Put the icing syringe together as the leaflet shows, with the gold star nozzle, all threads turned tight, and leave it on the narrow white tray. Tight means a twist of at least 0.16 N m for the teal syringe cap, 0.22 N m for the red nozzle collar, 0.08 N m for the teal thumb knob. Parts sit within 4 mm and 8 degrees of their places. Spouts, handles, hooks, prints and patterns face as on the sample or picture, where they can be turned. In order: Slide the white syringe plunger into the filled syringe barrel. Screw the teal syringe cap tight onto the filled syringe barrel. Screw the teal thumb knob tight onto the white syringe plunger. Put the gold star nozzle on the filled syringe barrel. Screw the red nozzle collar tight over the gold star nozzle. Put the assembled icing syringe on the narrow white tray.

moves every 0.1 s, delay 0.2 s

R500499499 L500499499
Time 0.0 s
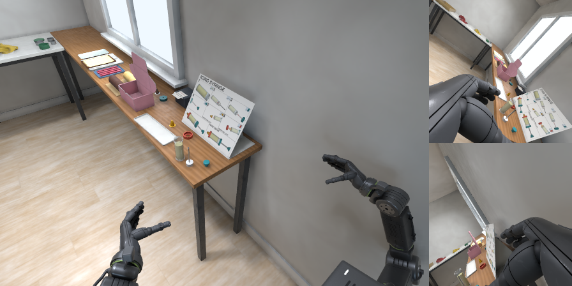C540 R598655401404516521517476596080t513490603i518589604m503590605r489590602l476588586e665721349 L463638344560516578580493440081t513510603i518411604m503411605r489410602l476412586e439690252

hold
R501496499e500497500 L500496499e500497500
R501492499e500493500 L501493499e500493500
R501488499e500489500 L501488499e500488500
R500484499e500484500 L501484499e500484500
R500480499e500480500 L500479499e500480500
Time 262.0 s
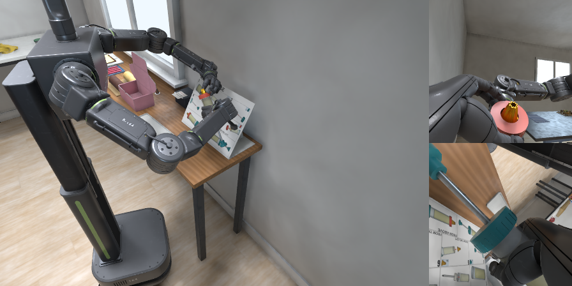C540 R501651480522534591412547504000t513531601i517547603m504535598r490541601l477554591e466621382 L493629482467544417438557555050t515493604i521430605m505430605r492464547l482465543e430600559

Lt499506500i499491500m500493500r500502505l501502504
Lt498503500i500495500r500501504l501502505
L498500499500500499500r500502504l500501503
R498499500499500500500 L497499500501499496500m500499500r500502503l500500502
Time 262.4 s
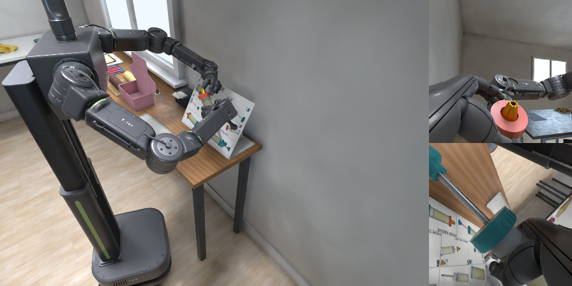C540 R501651480522534592412547504000t513531601i517547603m504535598r490541601l477554591e466621382 L492629482466545417440557556065t514500604i520422605m505422606r492465549l482465545e431600558

R498499501498500499500 L496500502502497493500r500501503
R498500502496500498500 L495500504504494488500l500500501
R498501503494500497500 L493501506506491484500l500500501
R498501503492500496500m500499499r500498498 L491501508507486480500r500500501
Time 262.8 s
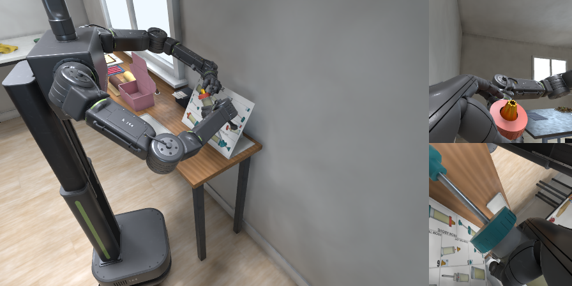C540 R501651480522534591412547504000t513531601i517547603m504535598r490541601l477554591e466621382 L492630482467546418441558556067t513501604i520421605m505421605r492467553l482466548e430600559

R497502504491501495500 L489503510508480480500t500496500i500503500m500503500l501501501
R497502504489501494500 L488504511507473483500t500494501r500499501
R497502505489501493500r501497499 L488506511505467488500t500499500i500501500m500501500
R498502504488501493500 L488506511501464496500t500496500i499502500m500502500
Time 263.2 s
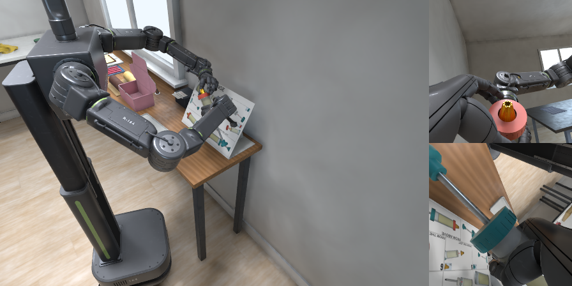C540 R501652481524540589414551500000t513531601i517547603m504535598r490541600l477554591e467619383 L491631484489556418446565552066t513500604i520422605m505421605r492467555l482467549e423600566

R498503504489500493500 L489508511498463502500t500489499i499506500m500506499r500500498l500500499
R498503504489500494500 L490508511495465507500t500501500i500501500m500501500r500501500l500500501
R498503504490500495500 L491509510494468508500r500500501l500500501
R498502503491501495500 L493508509494473508500r500500501l500500501
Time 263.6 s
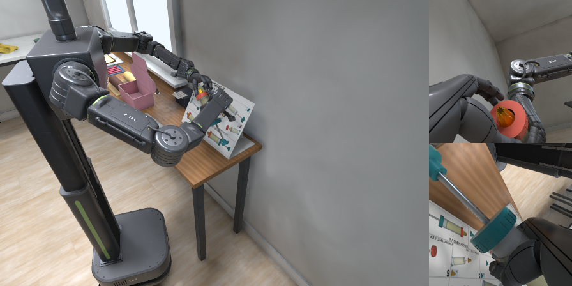C540 R501653482528548583418557494000t513531601i517547603m504535598r490540600l477554591e469617385 L489633488524559423435569532056t513494605i520426605m505425605r492466555l482467550e407610574

R498501502492501496500 L494507508494478507500
R498500501494501497500 L496505506495484506500
R498500501496500498500 L497503504496489504500t500497500i500504500m500505500
L498501501498494502500i500505500
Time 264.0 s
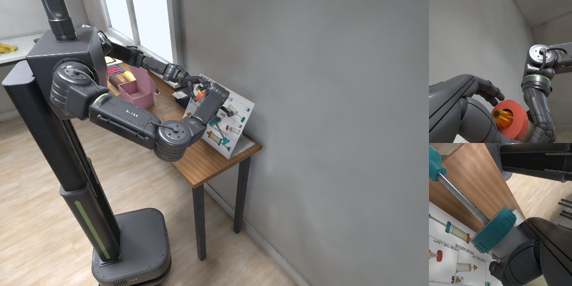C540 R501655483531555578421561489000t513531601i517547603m504535598r490539600l477554591e471614388 L487635491543557430423564505060t513497605i520425605m505425605r492466556l482467550e394627571

R499499500 Lt500497500i500505500m500505500
Lt500497500i500505500m500505500
Lt500496500i500505500m500505500
Lt500500499i500505500m500505500
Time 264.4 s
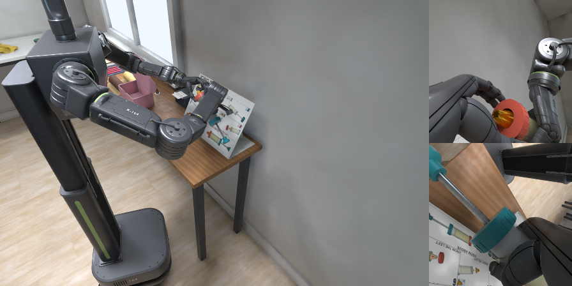C540 R501655484532557576422562487000t513531601i517547603m504535598r490539600l477554591e472614389 L487636492547557433421561495053t513495605i520429605m505429605r492466556l482467550e390632568

Lt500502500i499500500m500505500
Lt500498500i500501500m500501500
Lt501487500i500505500m500504499r500500499l500500499
Lt501478498i499510499m500509497r500500497l500500498
Lt502475496i499513498m500512496l501500498
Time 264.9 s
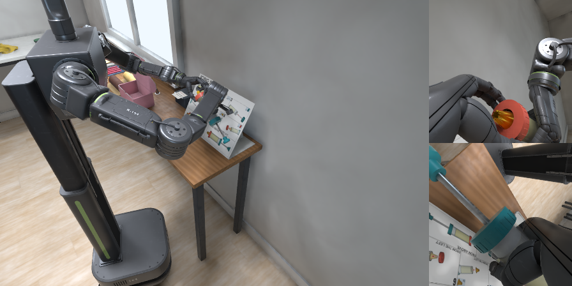C540 R501655484532557576422562487000t513531601i517547603m504535598r490540600l477554591e472614389 L487636492548556433421561495050t512496604i520432605m505435606r492466556l482467550e390633568

Ll501500498
Lt501475496i499514498m500513497r500500498l501500498
Lr500500498
Lr500500498l500500498
hold
Lt501473495i499514497m500513496r500500498l500500498
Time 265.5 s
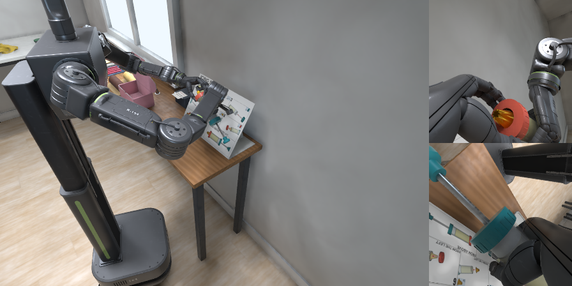C540 R501655484532557576422562487000t513531601i517547603m504535598r490539600l477554591e472614389 L487636492548556433421561495045t513493605i520434606m505436605r492467551l483467547e390633568

L498499500504504494500t502472495i498515497m500514496r500500498
L498499499509510487500r500500498l500499498
L499499499518520476500r500499498
R499499499 L499499499525529465500t502471494
L499500499530535458500
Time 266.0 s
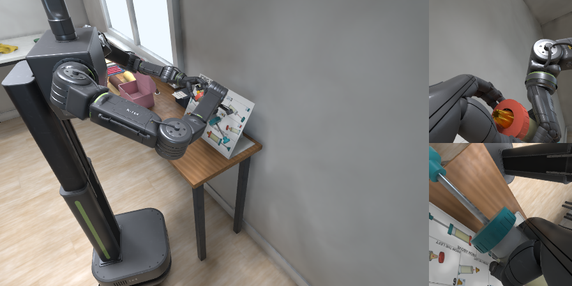C540 R501655484532557576422562487000t513531601i517547603m504535598r490539600l477554591e472614389 L487636492548556433424565500045t513493605i520434605m505436605r492467549l482467544e390632568

L498500500533539454500e533469506
L497501500534540453500t501471495r499499499l500499499
L497501499535540453500
L497501499535540453500
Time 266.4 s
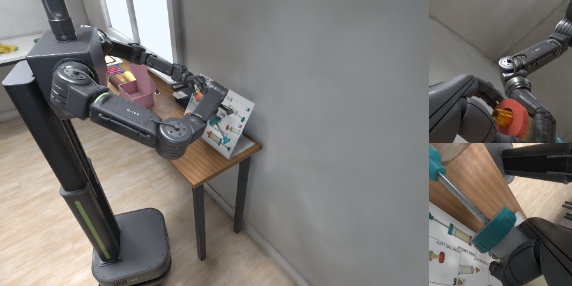C540 R501655484532557576422562487000t513531601i517547603m504535598r490540600l477554591e472614389 L487636492549556433471583548045t513493604i519434605m505436605r492466548l482466544e398622572

L498500499535540453500
L498501500535540453500
L499501500535539454500
L499501500535539453500
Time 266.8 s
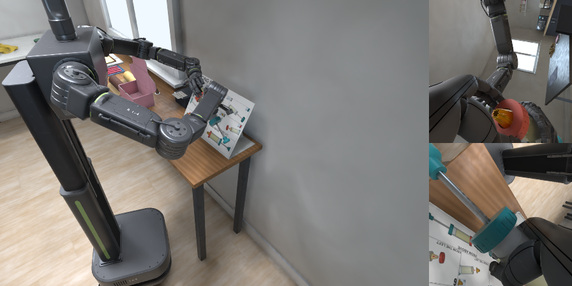C540 R501655484532557575423562487000t513531601i517547603m504535598r490540600l477554591e472614389 L487636491549556433538555574045t513493605i519434605m505436605r491465547l482465543e409615571

L499500500535539453500
L499500500535539453500
L499500500535539453500e520467493
Rt499520492m500499500r500499500 L500499500535539453500e517460495
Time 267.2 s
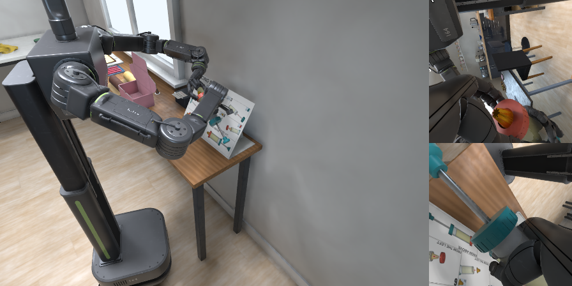C540 R501655484533557575422562487000t513531601i517547603m504535598r490540600l477554591e472614389 L487637492549555433582496556045t512492605i519434605m505436605r491465547l482465543e419607567

L500499500535539453500
L500499500535539452500
L500499500534539453500t501476496i499513498m500512496r500499500
L500498499529534459500t501490500i500505500m500505499e501478501
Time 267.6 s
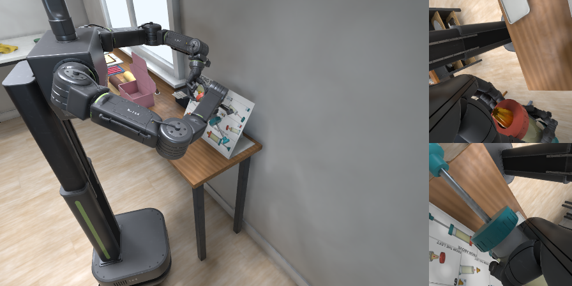C540 R501655484532557575422561487000t514531601i517547603m504535598r490540600l477554591e472614389 L487637492549556433579439506045t512492605i519434605m505435605r491465547l482465543e425596566

L499498499522526469500t501500500i500499500m500500501r500501500
L499498499t501501500i500499500m500499500r500501500
L499498499503504495500t501502500i500499500m500499500
L499499499494493508500t501502500i500498500m500499499
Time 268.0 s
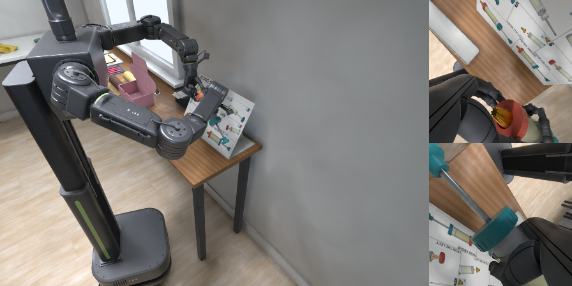C540 R501655484532557575422561487000t514531601i517547603m504535598r490540600l477554591e472614389 L487637492548556433544418463047t511493605i520433606m504434606r491465547l482465543e425588566

L499499499486484519500t501504500i500496500m500496500
L498500499477474531500t501505500i500492500m501490499r500500503l501502502
L498499499470466540500t500503500i500494500m501489499r500501503l500502504
L498499499466460547500t500501500m501495500r500501506l500501503
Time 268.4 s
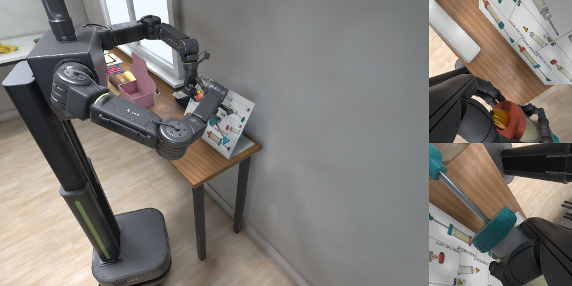C540 R501655484532557576422561487000t514531601i517547603m504535598r490540600l477554591e472614389 L487637492549556433546418465053t512496605i519430606m504431606r492465547l482465543e426588566

L498499499464458550500t500499500l500500502
L498499499463458551500m500502500l500499503
L498499499463458551500r500500502l500500503
L499498499463457551500
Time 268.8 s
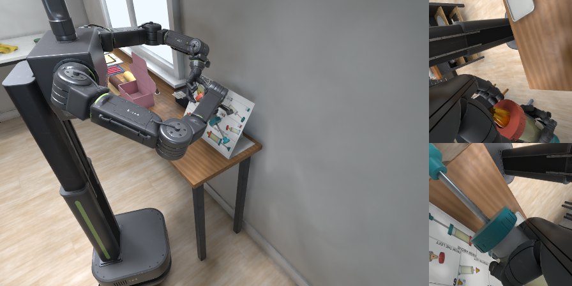C540 R501655484532557576422562487000t514531601i517547603m504535598r490540600l477554591e472614389 L487637492549556433583447517063t512499605i519424606m505422605r492467553l482467546e425595566

L499498499463457551500r500500502e476531509
L499499500462457550500l501500501
L499499500462457550500
L499500500462457550500
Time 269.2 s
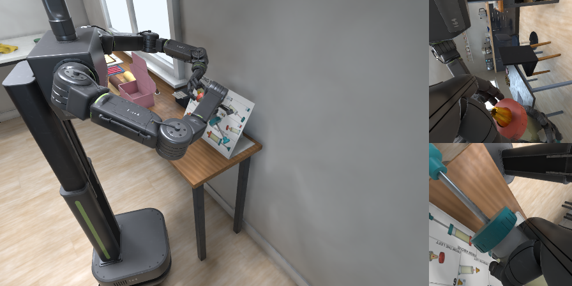C540 R501655484532557576422562487000t514531601i517547603m504535598r490540600l477554591e472614389 L487637491548557434569521569062t512498605i519424606m505424605r492467555l482467549e419605568

L499500500463457551500
L499500500463457551500
L499500500463457551500t500499500m500502500
L498500500463457551500t500496500i500504500m500505500
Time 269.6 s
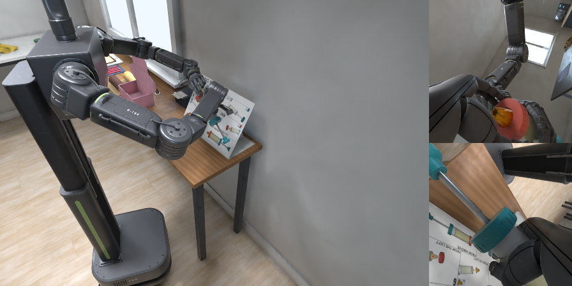C540 R501655484532557576422562487000t514531601i517547603m504535598r490540600l477554591e472614389 L487636491548557433506574567062t512498605i519424606m505424605r492467556l482467550e408614572

L498501499463458551500m500505500
L497501499469464543500t500496500m500505500
L496501499477473533500t501501500i500504500m500505500
L497500500486483519500t501501500m500505500
